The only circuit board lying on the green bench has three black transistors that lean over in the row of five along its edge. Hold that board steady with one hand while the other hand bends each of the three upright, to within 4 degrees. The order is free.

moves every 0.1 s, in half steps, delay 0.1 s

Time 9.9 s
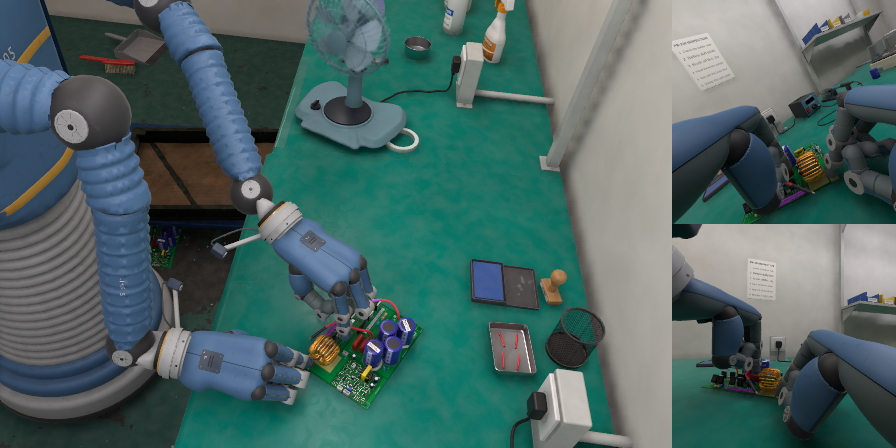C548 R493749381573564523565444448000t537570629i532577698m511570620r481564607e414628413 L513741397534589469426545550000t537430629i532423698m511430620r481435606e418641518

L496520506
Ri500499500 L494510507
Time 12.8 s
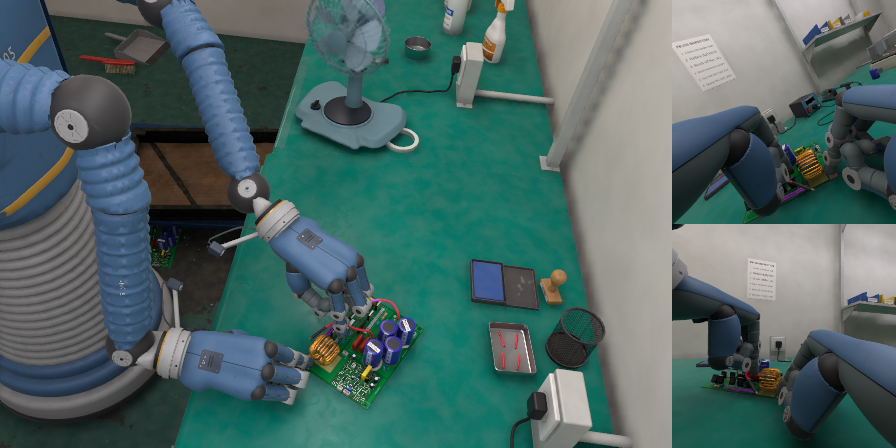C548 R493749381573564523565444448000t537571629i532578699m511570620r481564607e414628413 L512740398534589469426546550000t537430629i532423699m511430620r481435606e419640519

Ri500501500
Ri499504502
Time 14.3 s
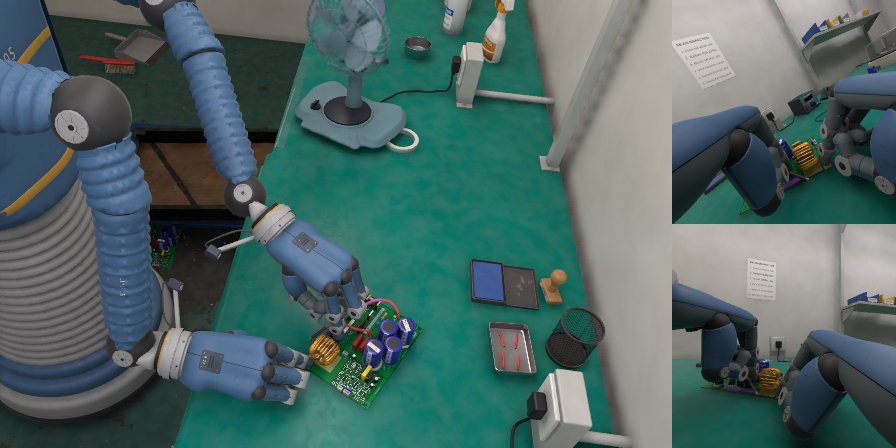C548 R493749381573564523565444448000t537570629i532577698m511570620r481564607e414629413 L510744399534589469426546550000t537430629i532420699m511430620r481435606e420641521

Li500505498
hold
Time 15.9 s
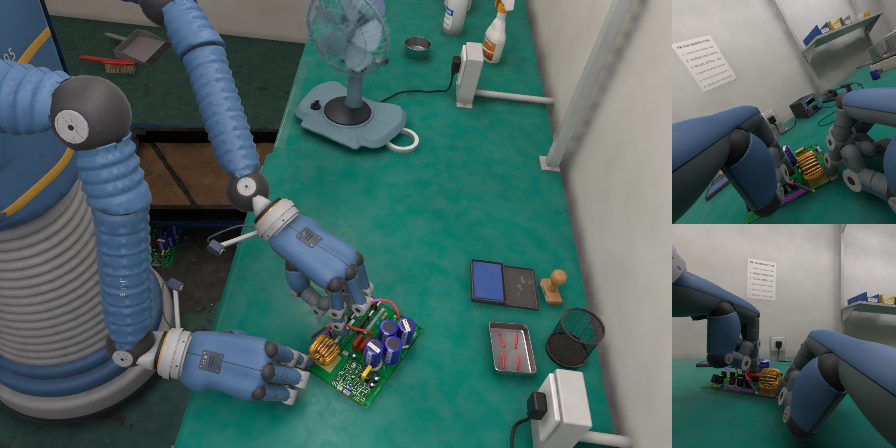C548 R493749381573564523565444448000t537570629i532577698m511570620r481564607e414629413 L511738398534589469426546550000t536431629i532424698m511430620r481435606e420638521

L467490541
L465506542
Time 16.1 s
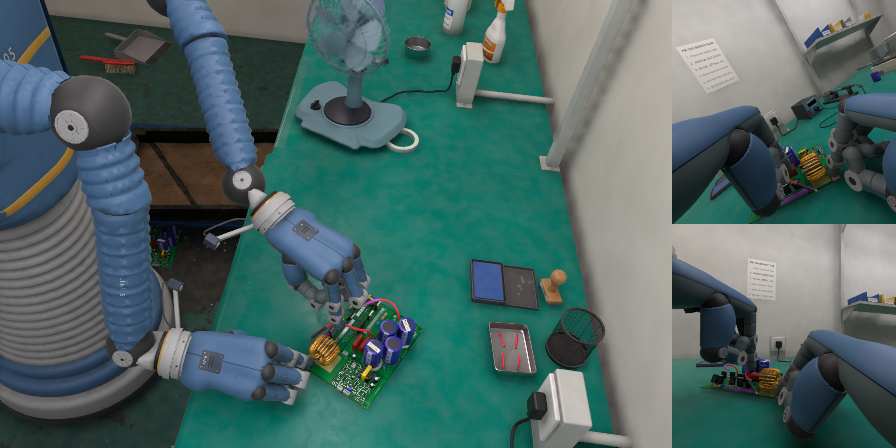C548 R493749381573564523565444448000t537570629i532577698m511570620r481564607e414629413 L509736400535588469427546549000t536431629i532424698m511430620r481435606e423634524

L470520533
L479528523
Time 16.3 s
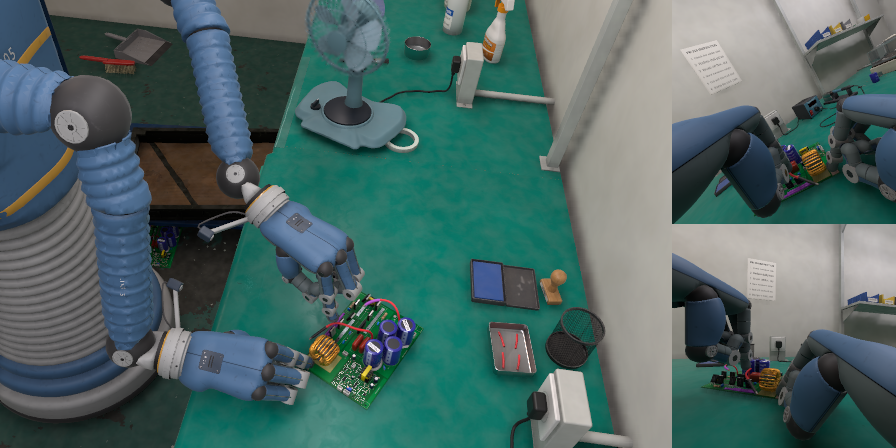C548 R493749381573564523565444448000t537570629i532577698m511570620r481564607e414629413 L506735404535588469427547549000t536431629i532424698m511430620r481435606e425631528

L490534513
L498534505
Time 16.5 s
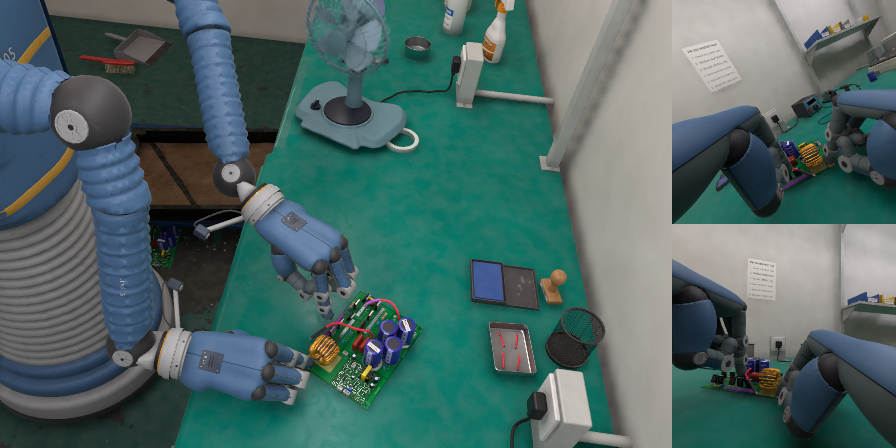C548 R493749381573564523565444448000t537570629i532577698m511570620r481564607e414629413 L504738406535588469427546549000t536431629i532424698m511430620r481435606e426632530

L500526500
L502514499
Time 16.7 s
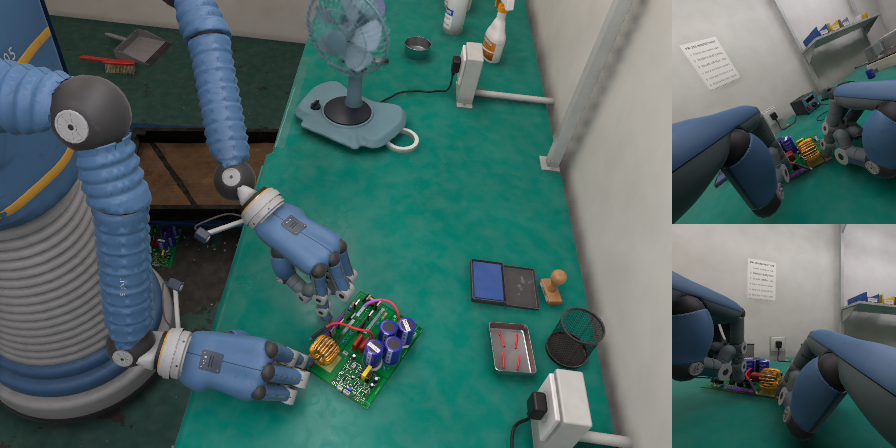C548 R493749381573564523565444448000t537570629i532577698m511570620r481564607e414629413 L504742406534589469426546550000t536431629i532424698m511430620r481435606e425634530

L502504499
L504498499
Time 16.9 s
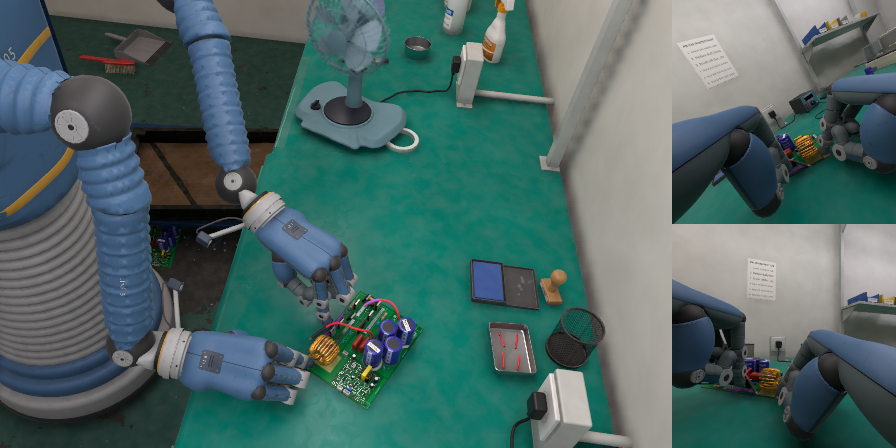C548 R493749381573564523565444448000t537570629i532577698m511570620r481564607e414629413 L504743406534589469426545550000t536431629i532424698m511430620r481435606e425636529

L504496499
L506496498
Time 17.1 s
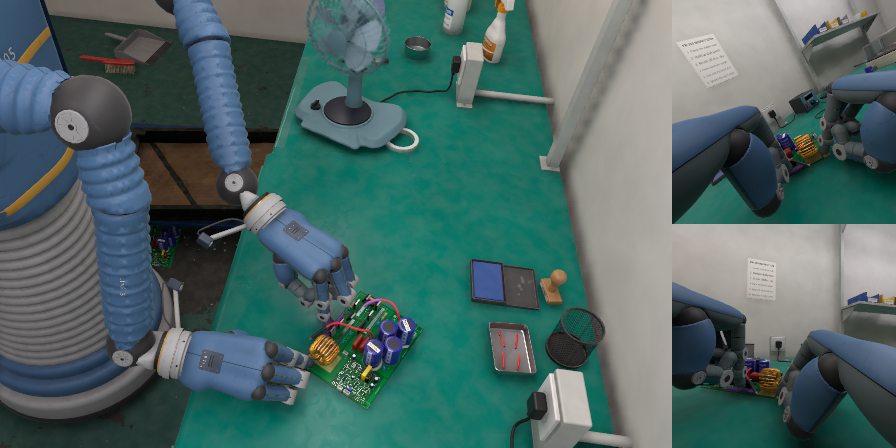C548 R493749381573564523565444448000t537570629i532577698m511570620r481564607e414629413 L505744406534589469426545550000t536431629i532424698m511430620r481435606e424637528

Ri500498499 L507496497
L507496495
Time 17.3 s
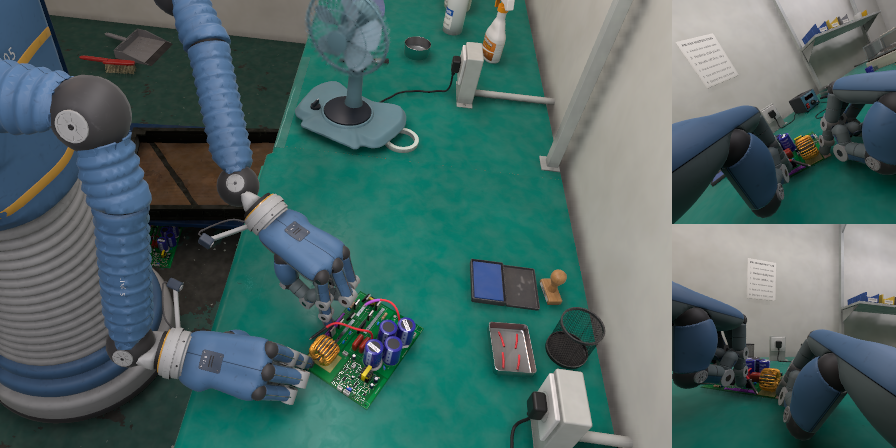C548 R493749381573564523565444448000t537570629i532577698m511570620r481564607e414629413 L506744405534589469426545550000t536431629i532424698m511430620r481435606e424637528

Li499497501
hold
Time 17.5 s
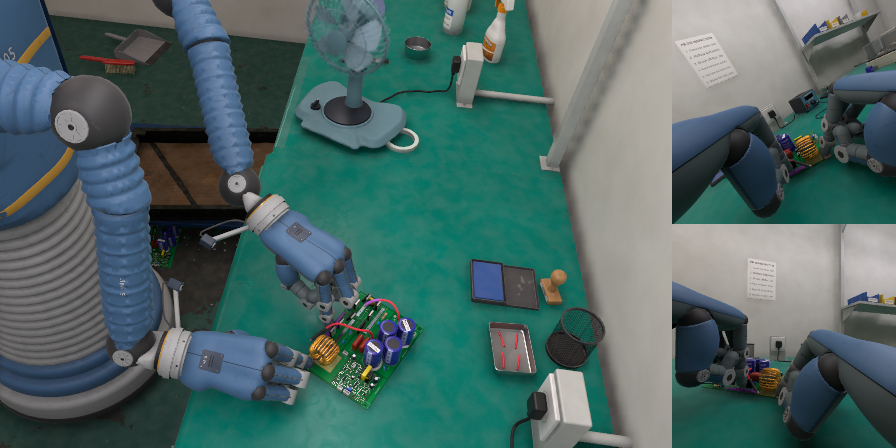C548 R493749381573564523565444448000t537570629i532577698m511570620r481564607e414629413 L506744405534589469426545550000t536431629i532425698m511430620r481435606e424637527

Ri500499500 Li499496501
L500496504
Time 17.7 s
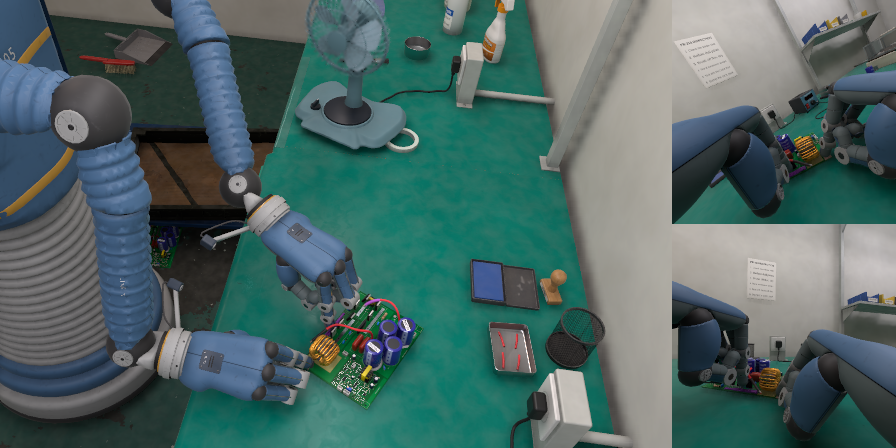C548 R493749381573564523565444448000t537570629i532576698m511570620r481564607e414629413 L506744404534589469426545550000t536431629i532425698m511430620r481435606e423638527

L493496509i499496501e498512501
L486492514i499495501e504506509
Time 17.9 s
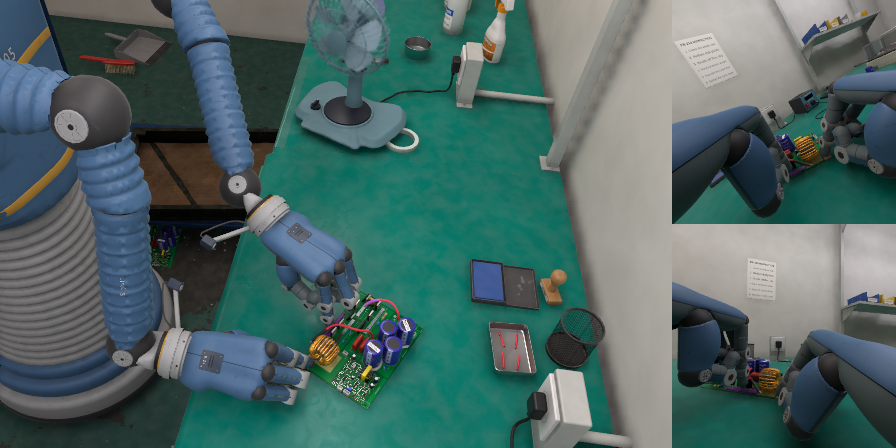C548 R493749381573564523565444448000t537570629i532577698m511570620r481564607e414629413 L506744404534589469426545550000t536431629i532425698m511430620r481435606e423638527

L484478515i499497501e506492510
L487462510i500498501e506478504
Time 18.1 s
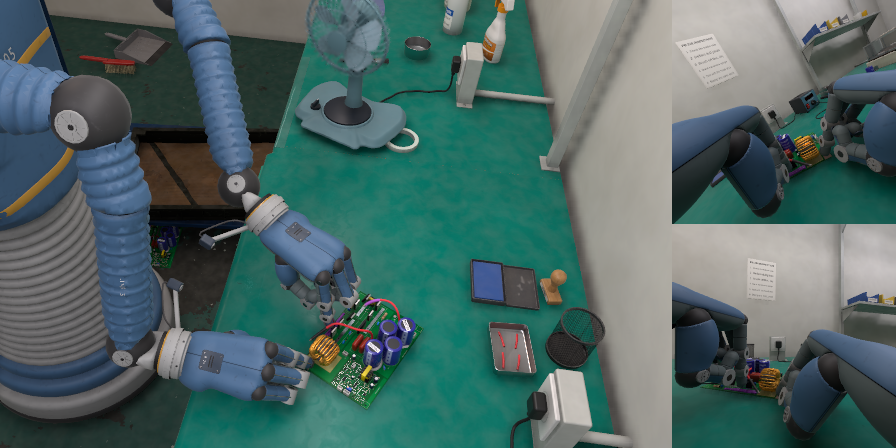C548 R493749381573564523565444448000t537570629i532577698m511570620r481564607e414629413 L506743405534589469426546550000t536431629i532424698m511430620r481435606e424637528

L495450504i500499500e504472499
L501452502i500501500
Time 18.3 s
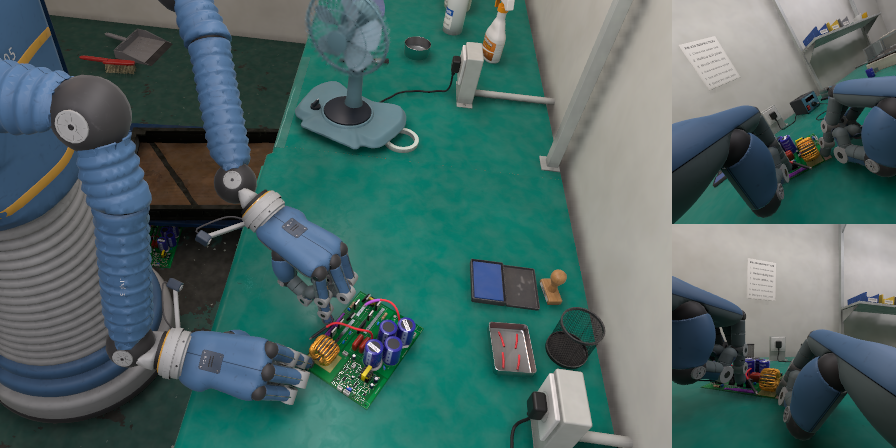C548 R493749381573564523565444448000t537570629i532577698m511570620r481564607e414629413 L504741406535588469427546550000t536430629i531422699m511430620r481435606e425635530

L503464501
Ri500498499
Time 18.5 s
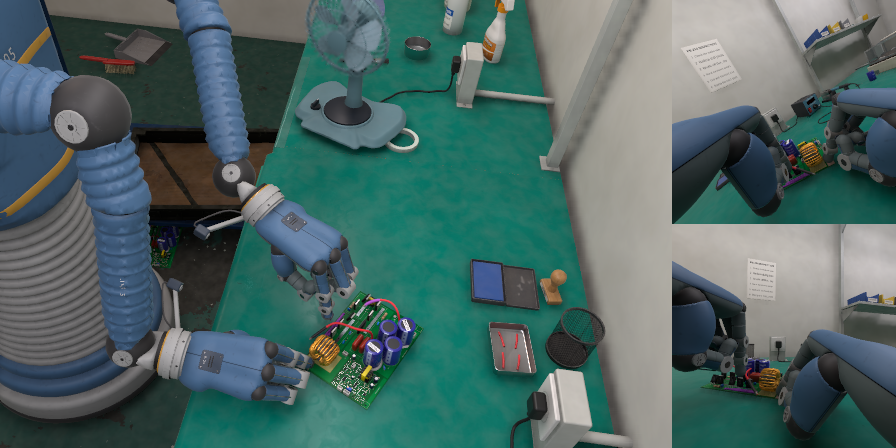C548 R493749381573564523565444448000t537570629i532577699m511570620r481564607e414629413 L504737406535589469426546550000t537430629i532423698m511430620r481435606e426631530

hold
Ri500497499
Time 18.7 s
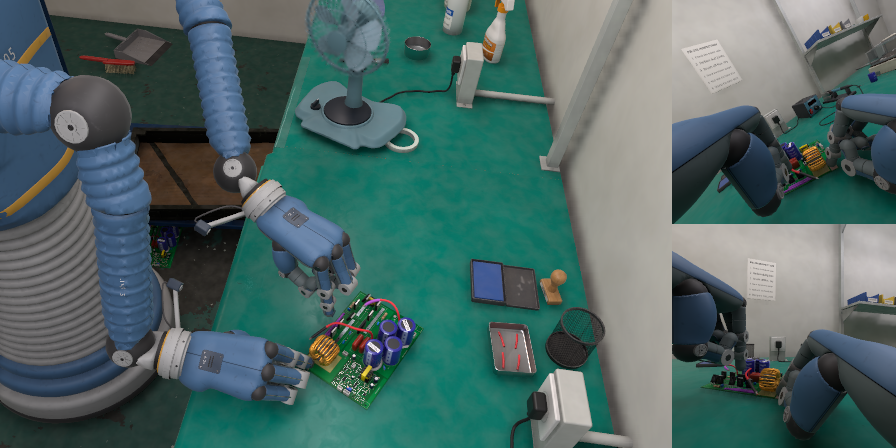C548 R493749381573564523565444448000t537570629i532577698m511570620r481564607e414629413 L505734406534589469426546550000t537430629i532423698m511430620r481435606e426629530

Ri500499500
Ri500498499 L499496503
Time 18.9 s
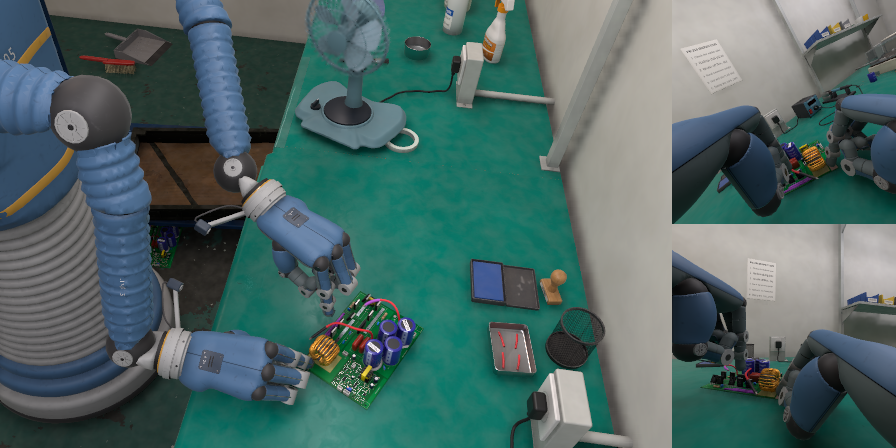C548 R493749381573564523565444448000t537571629i532577698m511570620r481564607e414629413 L505735406534589469426545550000t537430629i532423698m511430620r481435606e426629530

Ri500497499 L508490505
L521486511
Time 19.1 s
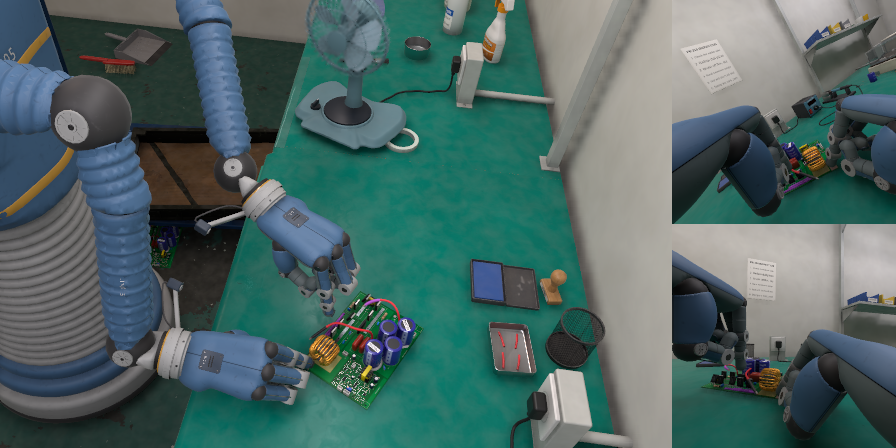C548 R493749382573564523565444448000t537570629i532577698m511570620r481564607e414629413 L505735406534589469426545550000t537430629i532423698m511430620r481435606e426629530

Ri500498499 L538486515
L550494519
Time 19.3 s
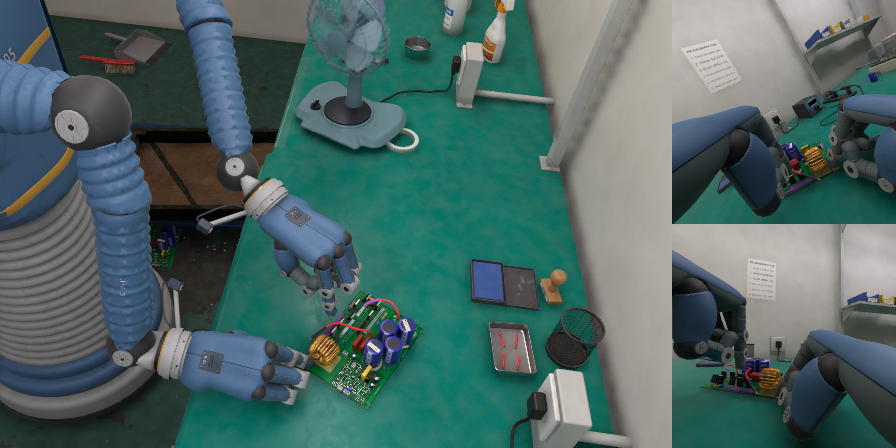C548 R493749381573564523565444448000t537570629i532577698m511570620r481564607e414629413 L506734406534589469426546550000t537430629i532423698m511430620r481435606e426629531

L555506519500500500500
Ri500499500 L550516517
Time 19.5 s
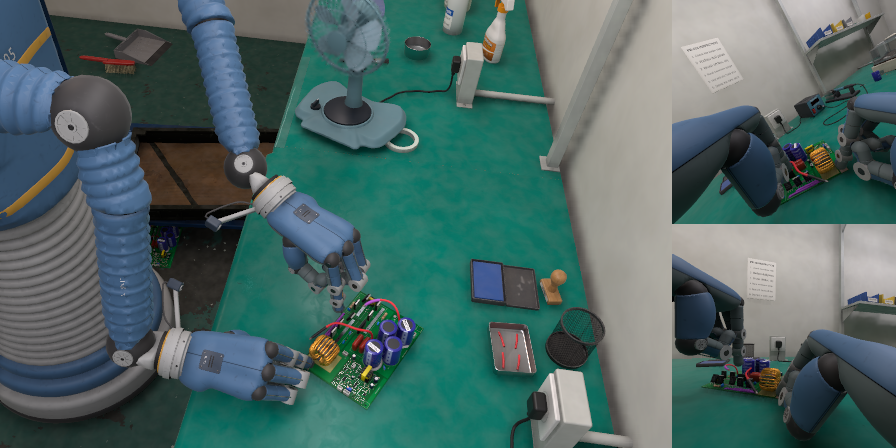C548 R493749381573564523565444448000t537570629i532576698m511570620r481564607e414629413 L511733408534589470426545550000t537430629i532423698m511430620r481435606e426629531

L536526514
L521530511
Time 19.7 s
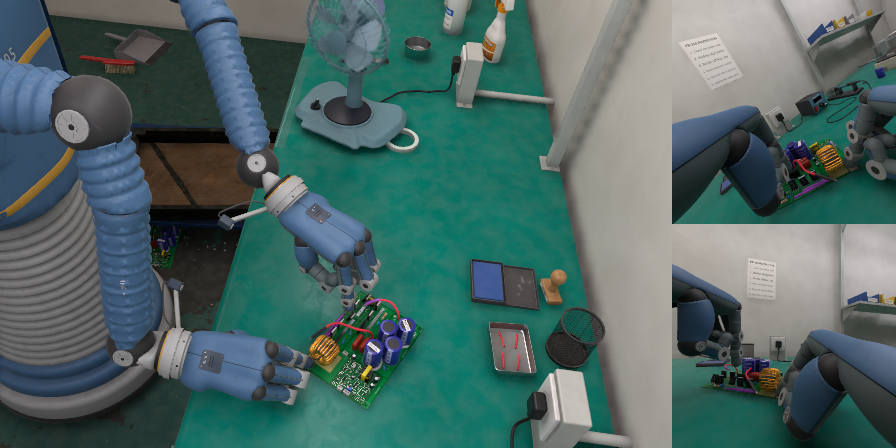C548 R493749381573564523565444448000t537569629i532576698m511570620r481564607e414629413 L516735409533589470426544551000t537430629i532423698m511430620r481435606e425632530

L508532505
L503528501
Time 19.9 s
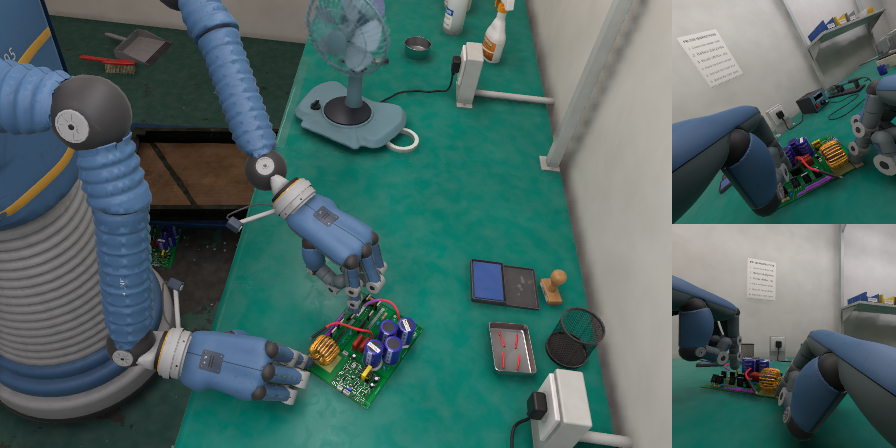C548 R493749381573564523565444448000t537570629i532577698m511570620r481564607e414628413 L518738410533590470426544551000t537430629i532423698m511430620r481435606e425635529

L500524500
L498518501
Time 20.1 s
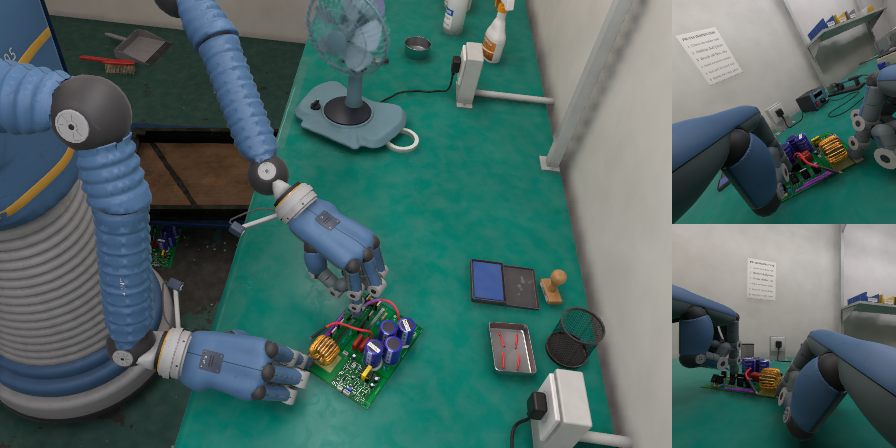C548 R493749381573564523565444448000t537570629i532577698m511570620r481564607e414628413 L519741410533589470426544551000t537430629i532423698m511430620r481435606e424639528

L496512501i500501500
hold
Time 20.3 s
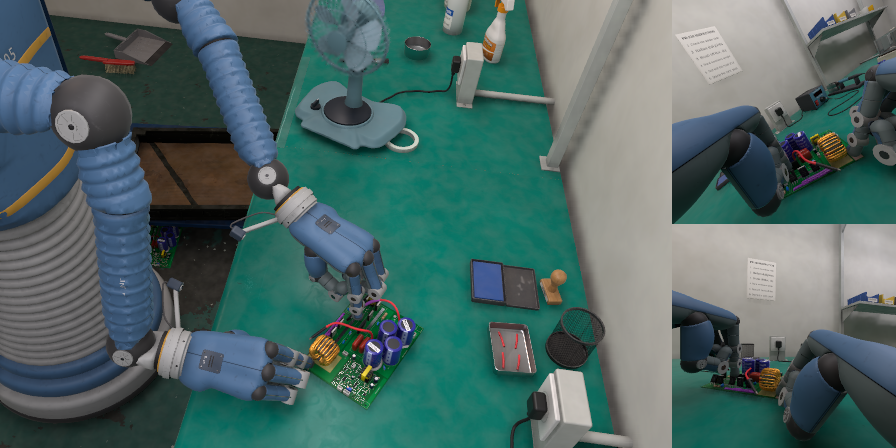C548 R493749381573564523565444448000t537570629i532577698m511570620r481564607e414628413 L520743409534589470426545550000t537430629i531422699m511430620r481435606e423641528

L495504504
L493502505i501504499
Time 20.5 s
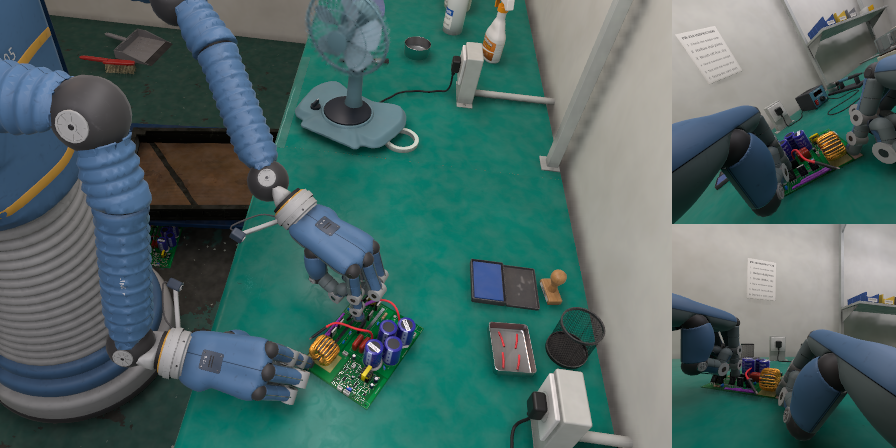C548 R493749381573564523565444448000t537570629i532577698m511570620r481564607e414629413 L520744409534589469426545550000t537430629i531421699m511430620r481435606e423642527

L490504506
L488502509
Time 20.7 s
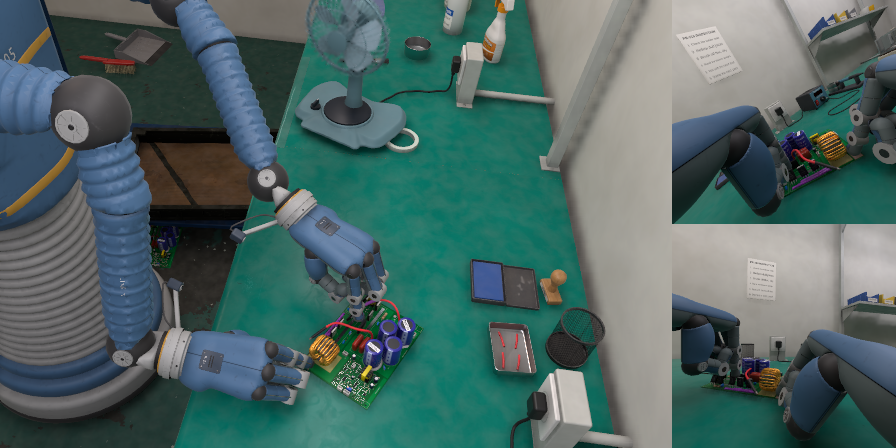C548 R493749381573564523565444448000t537570629i532577698m511570620r481564607e414629413 L520744409534589469426545550000t537430629i531421699m511430620r481435606e423642527

L487502510i501505498
L487500510i501507498
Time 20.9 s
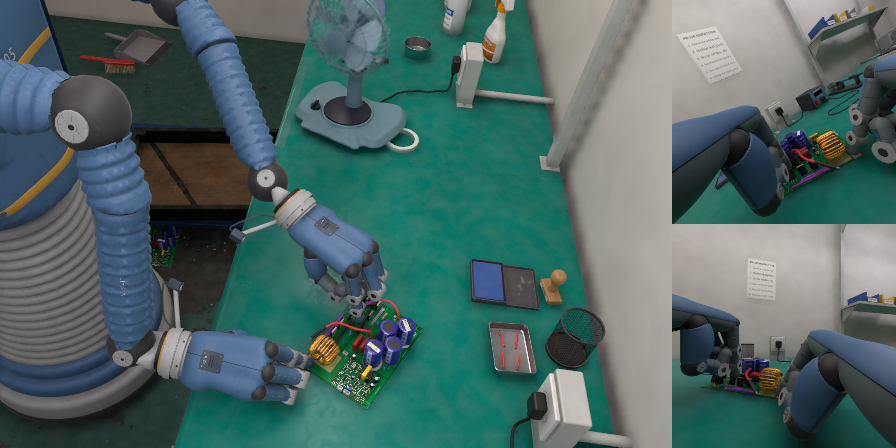C548 R493749381573564523565444448000t537570629i532577698m511570620r481564607e414629413 L519744409534589469426546550000t537430629i531419700m511430620r481435606e423642528

Li500507498
hold
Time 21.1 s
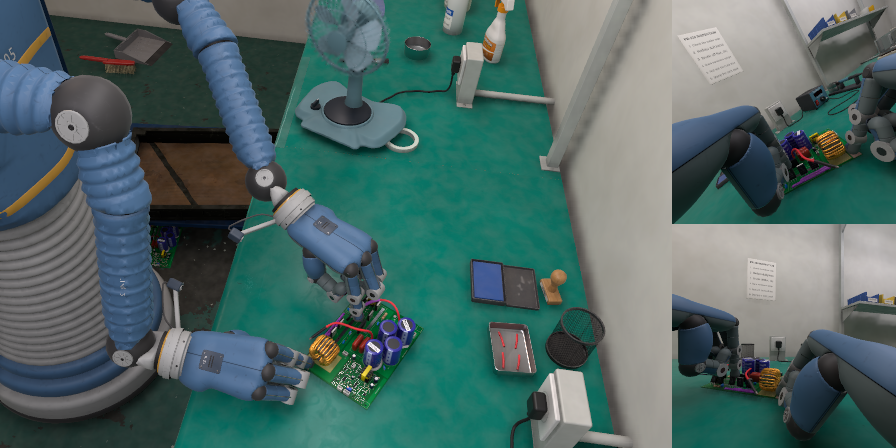C548 R493749381573564523565444448000t537570629i532577698m511570620r481564607e414629413 L519744410535589469426546550000t537430629i531419700m511430620r481435606e424641529

Li501509497
Li501509497
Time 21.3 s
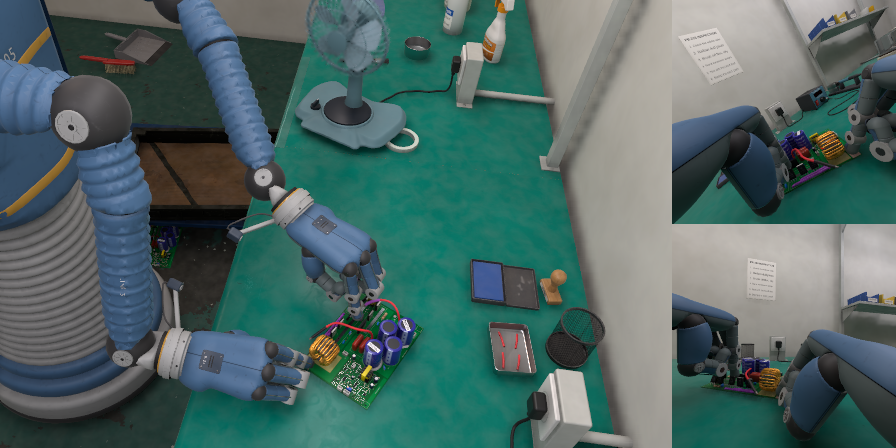C548 R493749381573564523565444448000t537570629i532577698m511570620r481564607e414629413 L519743410535589469426546550000t537430629i531419700m511430620r481435606e424641529

Ri500499500 L491504506i501509497
hold
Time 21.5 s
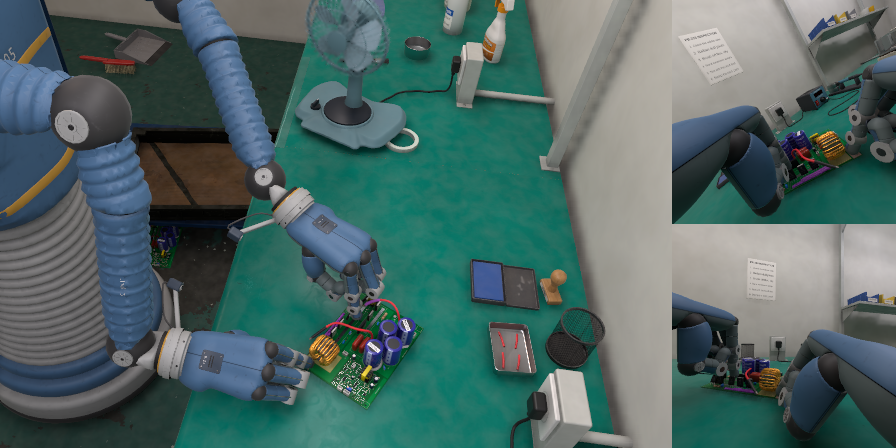C548 R493749381573564523565444448000t537570629i532577698m511570620r481564607e414629413 L519743410534589469426546550000t537430629i531421699m511430620r481435606e424641529

L496500501i501508497
L502490499
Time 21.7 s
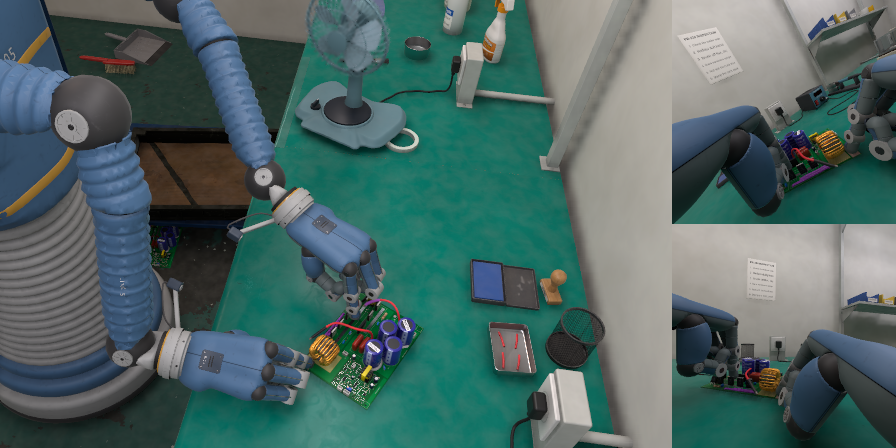C548 R493749381573564523565444448000t537570629i532577699m511570620r481564607e414629413 L518744410534589469426546550000t537430629i532424698m511430620r481435606e424641529

L504480499
Ri500498499 L502472499
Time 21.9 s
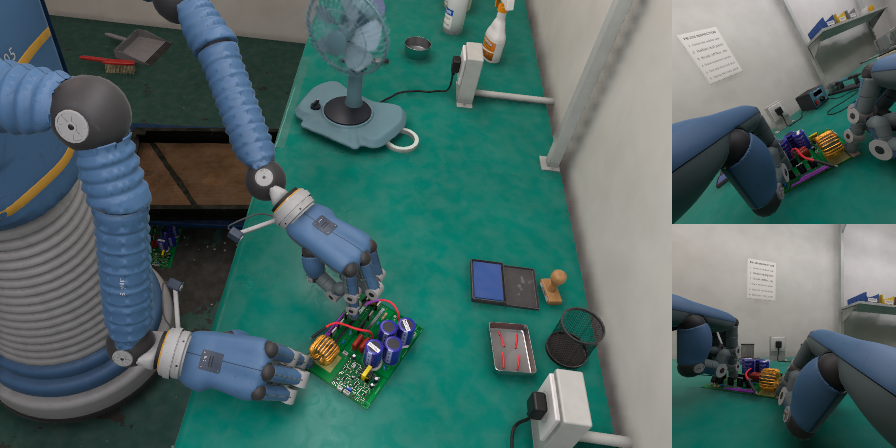C548 R493749381573564523565444448000t537570629i532577699m511570620r481564607e414629413 L519744410534589469426545550000t537430629i532426697m511430620r481435606e424641528

Li500502499
Ri501496499 Li499497501
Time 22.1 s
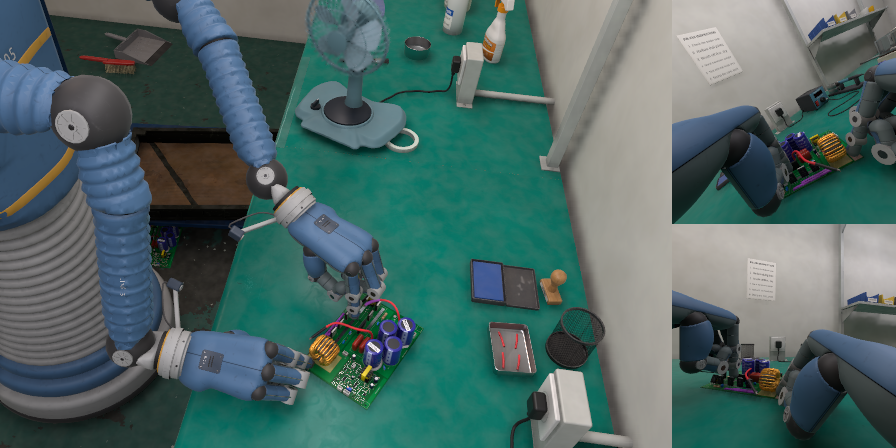C548 R493749381573564523565444448000t537570629i532577699m511570620r481564607e414628413 L519742409534589469426545550000t537430629i533428696m511430620r481435606e424640528

Ri500499500 L497496503i499495502
Li499495502
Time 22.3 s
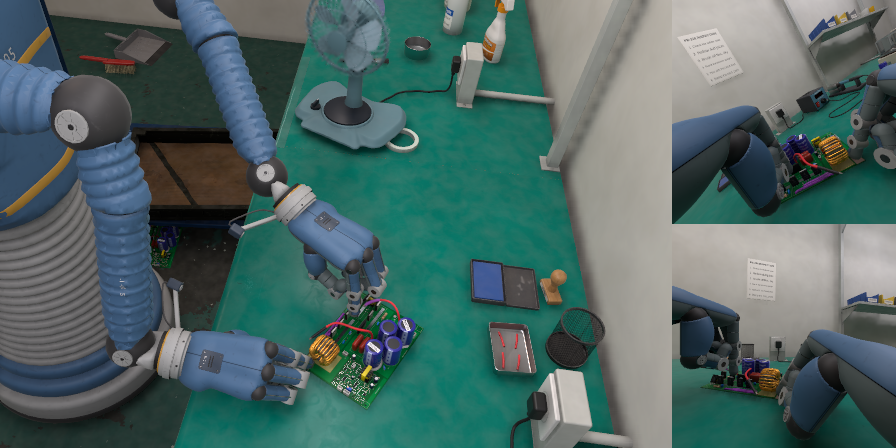C548 R493749381573564523565444448000t537571629i532578698m511570620r481564607e414629413 L519741409534589469426545550000t537430629i533428696m511430620r481435606e424638528

Ri500498499
hold
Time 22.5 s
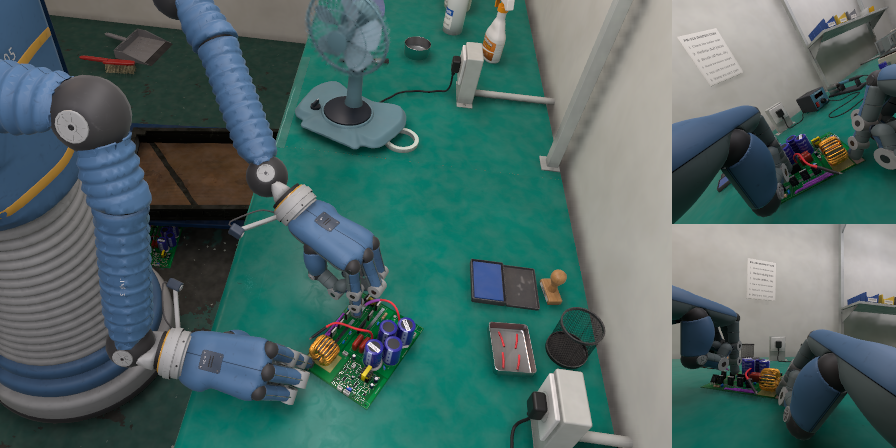C548 R493749381573564523565444448000t537571629i532577699m511570620r481564607e414629413 L519740409534589469426545550000t537430629i532423698m511430620r481435606e424638528

hold
Ri501495498 L501482508e497508499
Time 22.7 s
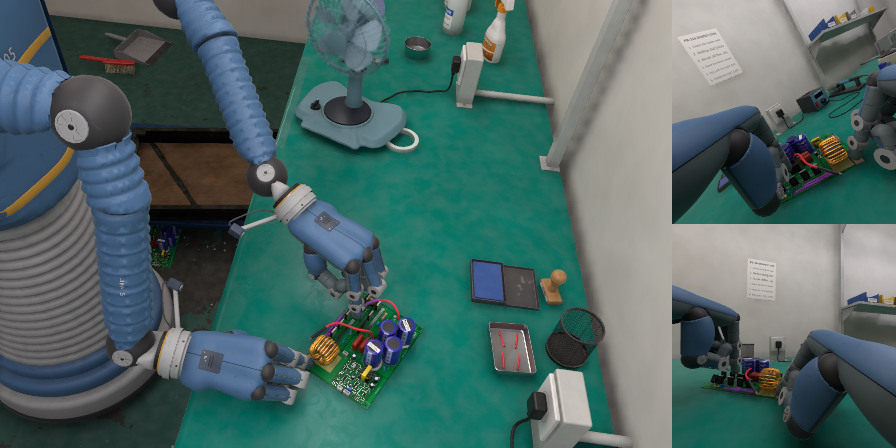C548 R493749381573564523565444448000t537571629i532578698m511570620r481564607e414629413 L519740409534589469426545550000t537430629i532423699m511430620r481435606e424638528

Ri501495499 L504466516
L514458531
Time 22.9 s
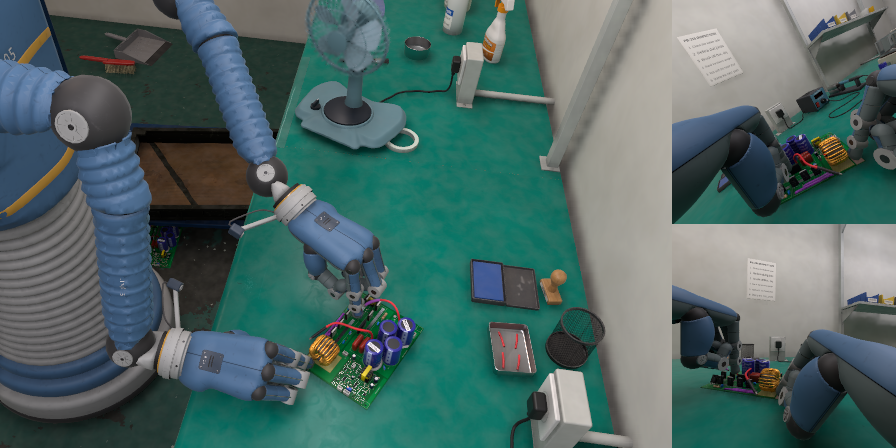C548 R493749381573564523565444448000t537571629i532577698m511570620r481564607e414628413 L519740409534589470426545550000t537430629i532423699m511430620r481435606e424638528

L524464544
Ri501495498 L530486555
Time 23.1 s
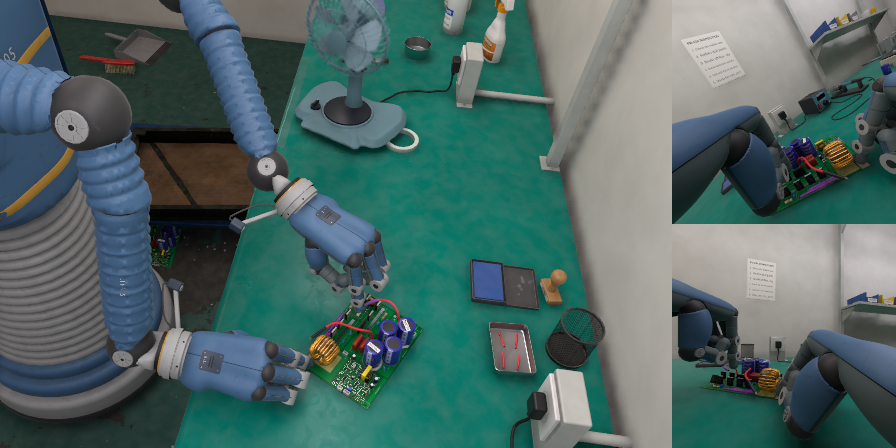C548 R493749381573564523565444448000t537571629i532577698m511570620r481564607e414629413 L520736411535589470426546550000t537430629i532422699m511430620r481435606e426635531

L530504555
L525524546501500502500
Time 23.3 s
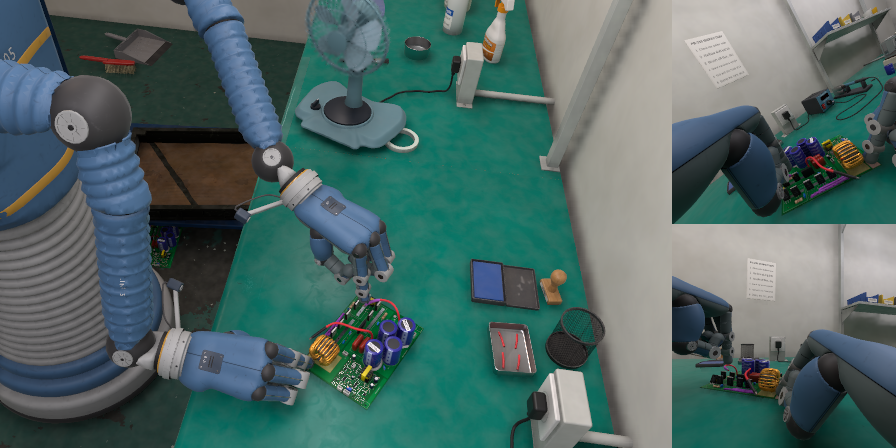C548 R493749381573564523565444448000t537571629i532577698m511570620r481564607e414629413 L523734415534589470426546550000t537430629i532422699m511430620r481435606e427633534

Ri500495498 L514534531
L508534514
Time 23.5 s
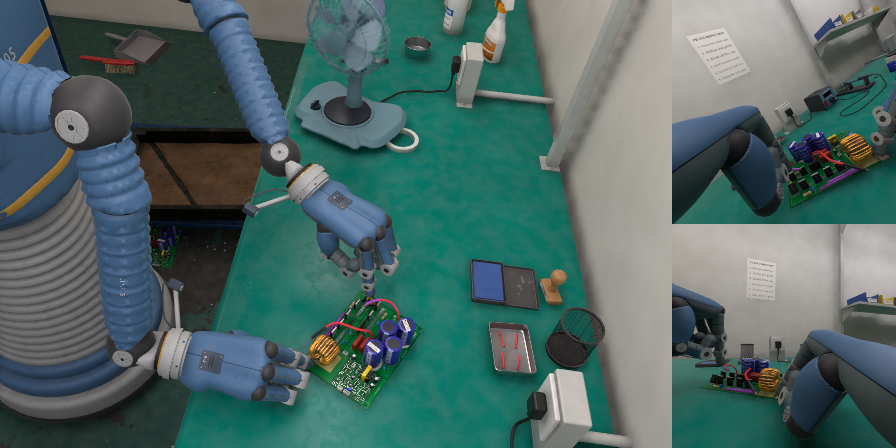C548 R493749381573564522565444448000t537571629i532577698m511570620r481564607e414629413 L526736419534589470426545550000t537430629i532422699m511430620r481435606e428634537

L501530504
L499522498
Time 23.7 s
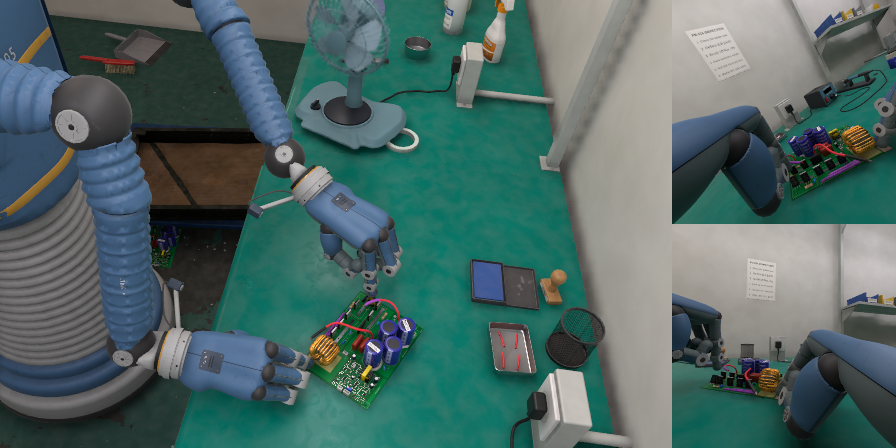C548 R493749381573564522565444448000t537571629i532577698m511570620r481564607e414628413 L527740421533589470426544550000t537430629i532422699m511430620r481435606e428637537

L498516501
L497510503
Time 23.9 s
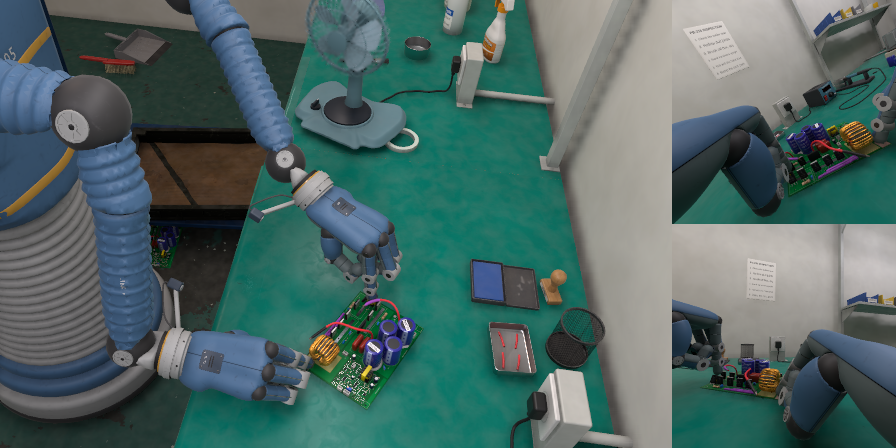C548 R493749381573564522565444448000t537571629i532577698m511570620r481564607e414628413 L527742420533589470426544551000t537430629i532422699m511430620r481435606e427640536

hold
Ri501494498 L496504506
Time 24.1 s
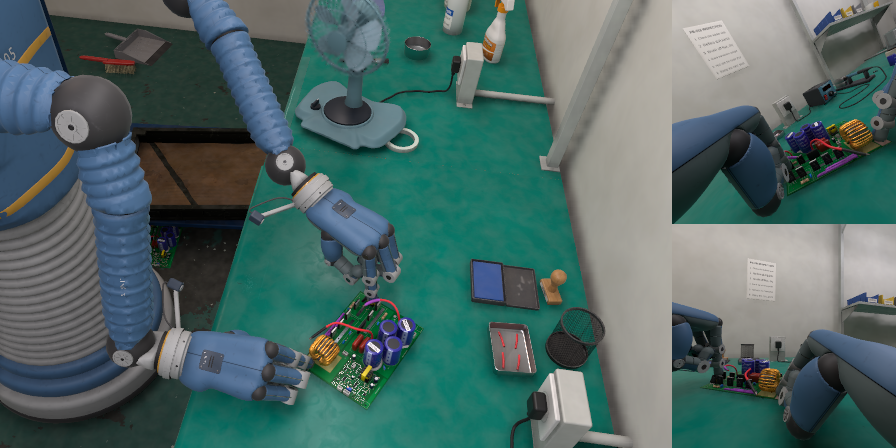C548 R493749381573564522565444448000t537571629i532577698m511570620r481564607e414629413 L528743420533589470426545550000t537430629i531421699m511430620r481435606e427641535

Ri501493497 Li501503499
Ri501492497 L492502507
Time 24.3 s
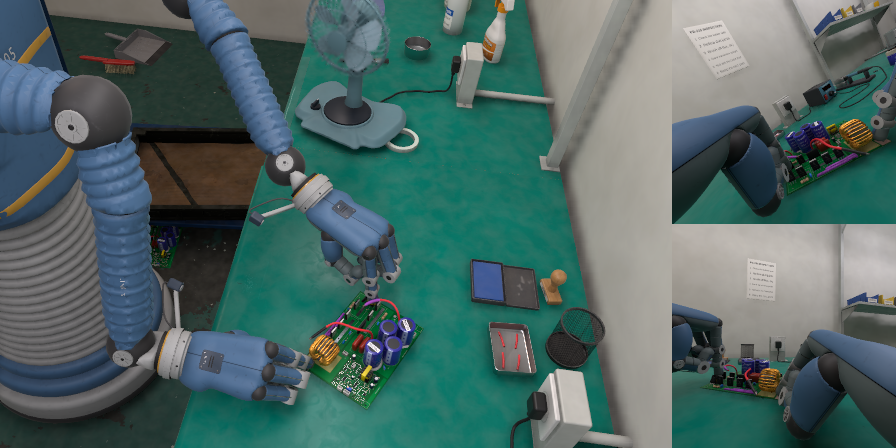C548 R493749381573564522565444448000t537571629i532577698m511570620r481564607e414629413 L528743420534589470426545550000t537430629i531421699m511430620r481435606e426642535

Ri501490496 L490502508i501504499
Ri501491497 L488500509i500505498
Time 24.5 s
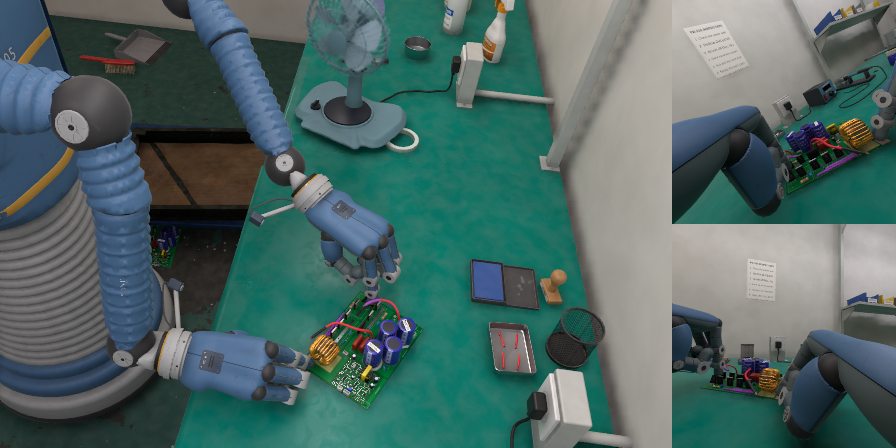C548 R493749381574564522565444448000t537571629i532576698m511570620r481564607e414629413 L528744420534589470426545550000t537430629i532420699m511430620r481435606e427642536

Ri502489496 L488500509
Li501507498
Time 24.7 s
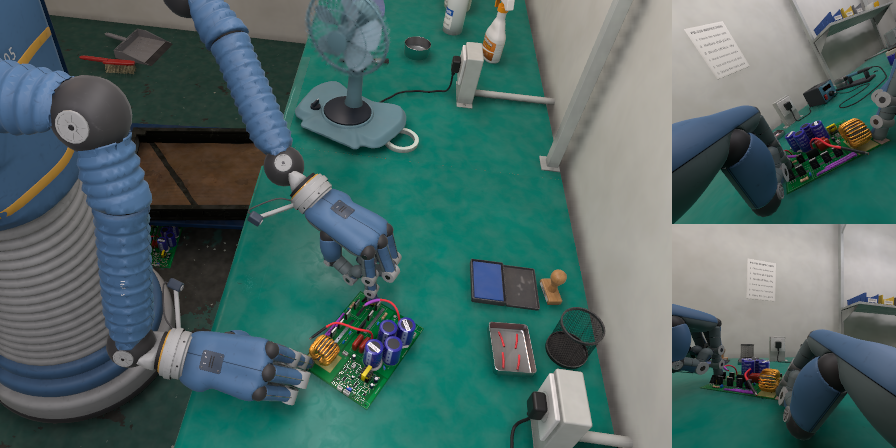C548 R493749381574564522565444448000t537571629i532575698m511570620r481564607e414629413 L527743421534589470426545550000t537430629i531420700m511430620r481435606e427642536

Ri501492496 L490504508
Li501506498
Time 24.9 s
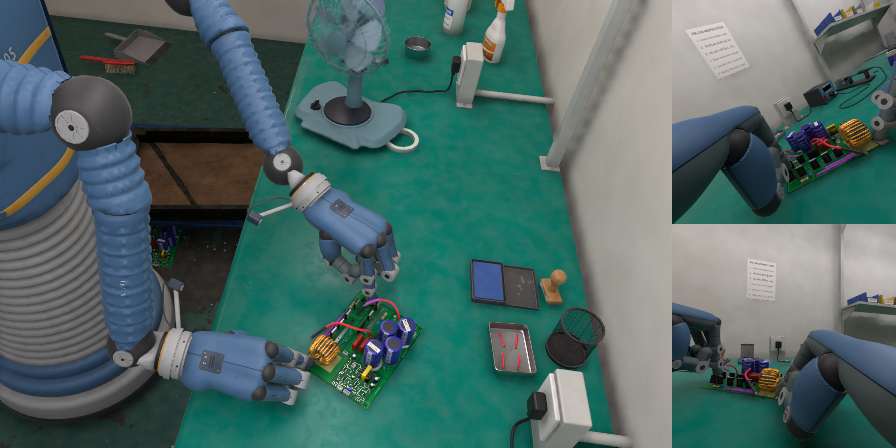C548 R493749381573564522565444448000t537570629i532575698m511570620r481564607e414629413 L527743421534589470426545550000t537430629i531422699m511430620r481435606e427641537

hold
Ri501494497 Li501508497
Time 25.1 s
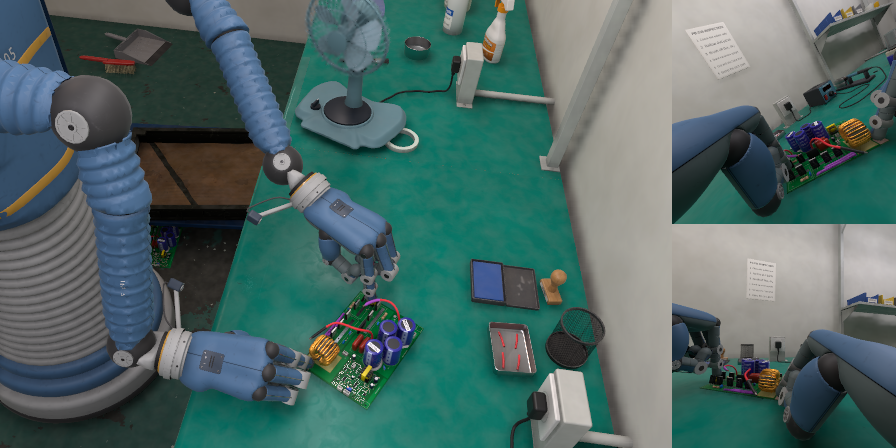C548 R494749381574564522565444448000t537570629i532576698m511570620r481564607e414629413 L527743421534589470426545550000t537430629i531421699m511430620r481435606e427641537

Ri501494498 L493502505
L497498503i501508497
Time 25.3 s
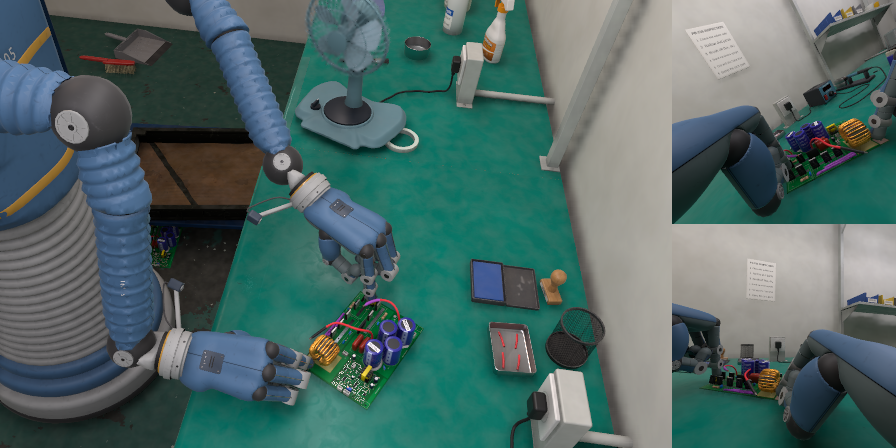C548 R494749381574564522565444448000t537571629i532576698m511570620r481564607e414629413 L527743421534589470426545550000t537430629i531421699m511430620r481435606e427641537

Ri501492497 L502492499i501509497
Ri502488495 L504482499i501509497
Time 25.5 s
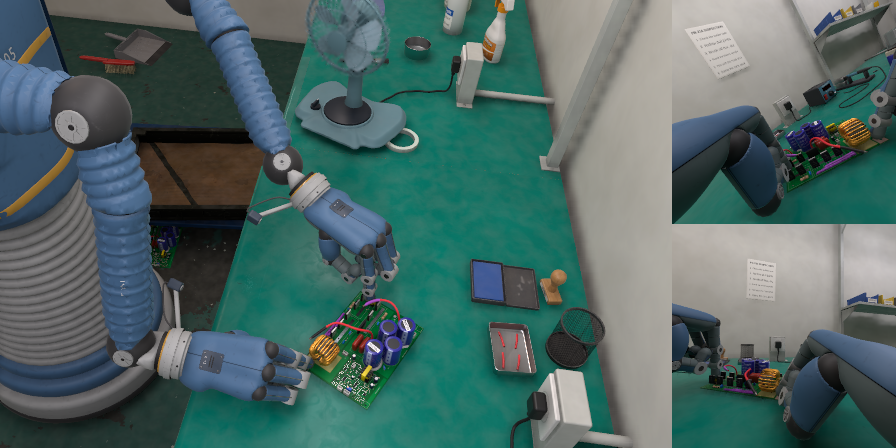C548 R493749381574564522565444448000t537571629i532576698m511570620r481564607e414629413 L527743421534589470426545550000t537430629i532424698m511430620r481435606e427641537

Ri502487494 L502476499i501507498
Ri502487494 L499478503i500502499
